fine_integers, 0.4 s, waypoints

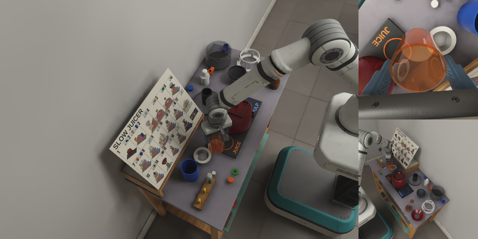R 550 288 191, 0 1 -100, 67 74 1, 73. Camera 349 774 1177, 33 -43 -84, -89 -45 -12
54997,28814,19116,11283,29309,118,7260

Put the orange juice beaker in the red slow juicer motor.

53928,21844,13783,13575,28344,77,6779
